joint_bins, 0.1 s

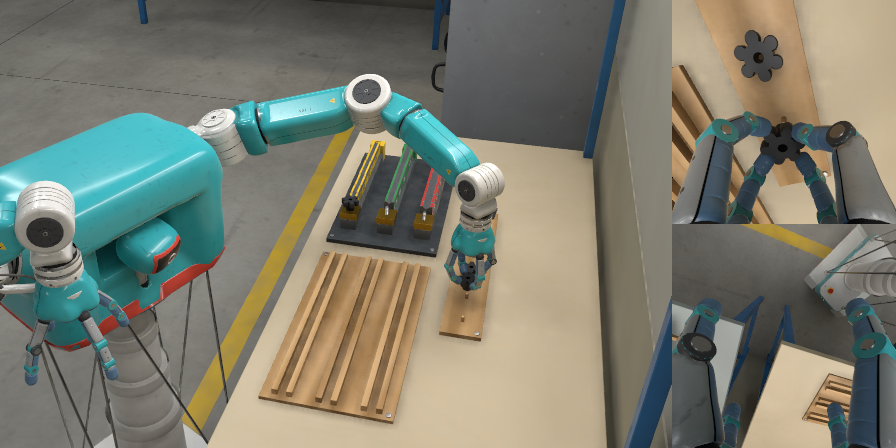R joints 115 81 -76 109 123 -104 -34, 375 -294 1144, 0 -1 -100, 0 100 -1, 126, tips 0 -73 123, 72 0 123, 0 72 123, -72 0 123. L joints 99 64 -110 64 -61 74 66, 570 431 923, 1 -1 -100, 58 81 0, 25, tips 0 18 122, 24 0 122, 0 -21 122, -24 0 123. Torso joints 386. Base. Camera 1140 -657 1871, -53 63 -56, 77 64 0

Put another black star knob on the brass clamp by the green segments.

128 128 128 128 128 128 128 255 128 128 128 128 128 128 128 128 128 128 128 128 135 132 128 131 128 135 137 21 128 128 128 128 128 128 128 128 128 128 128 128 128 128 128 128
